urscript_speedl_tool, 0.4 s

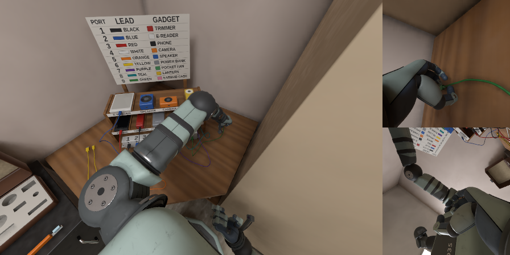R 108 452 62, 7 -99 10, -88 -1 48, 14, tips 15 21 91, 14 58 92, 6 36 62, -9 34 55. L 204 641 555, -9 97 23, -94 -1 -34, 9, tips 15 -25 90, 15 -54 92, 5 -37 62, -8 -34 56. Base. Head 40 49. Camera 1463, 0 76 65, 100 0 0

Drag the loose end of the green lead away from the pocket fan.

speedl(in_tool([0.000, 0.000, 0.000, 0.00, 0.00, 0.00]), a=5) # right
rq_move(211) # right
set_thumb([0.000, 0.000, 0.000]) # right
set_index([0.000, 0.000, 0.000]) # right
set_middle([0.000, 0.000, 0.000]) # right
set_ring([0.000, 0.000, 0.000]) # right
speedl(in_tool([0.014, -0.003, 0.049, 0.00, 0.00, 0.00]), a=5) # left
rq_move(228) # left
set_thumb([0.000, 0.000, 0.000]) # left
set_index([0.000, 0.000, 0.000]) # left
set_middle([0.000, 0.000, 0.000]) # left
set_ring([0.000, 0.000, 0.000]) # left
set_base([0.000, 0.000, 0.000])
set_head([0.00, 0.00])
